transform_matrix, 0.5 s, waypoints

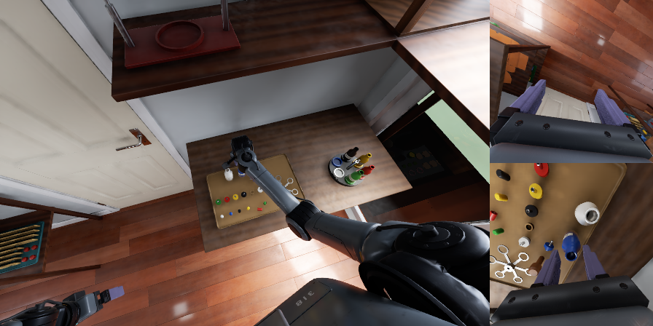R 526 -204 121, 0 0 -100, 94 34 0, 44. L 301 438 252, 0 0 -100, 0 100 0, 94. Base. Head -31 66. Camera 211 -31 944, 35 -22 -91, -52 -85 0
right matrix: -0.345 0.939 0.002 0.526 0.939 0.345 -0.001 -0.204 -0.002 0.001 -1.000 0.121; gripper: 0.044
left matrix: -1.000 0.001 0.000 0.301 0.001 1.000 0.000 0.438 0.000 0.000 -1.000 0.252; gripper: 0.094
base: 0.000 0.000 0.000
head: -0.548 1.144

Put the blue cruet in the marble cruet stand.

right matrix: -0.345 0.939 0.004 0.526 0.939 0.345 -0.002 -0.204 -0.003 0.003 -1.000 0.107; gripper: 0.004
head: -0.546 1.144
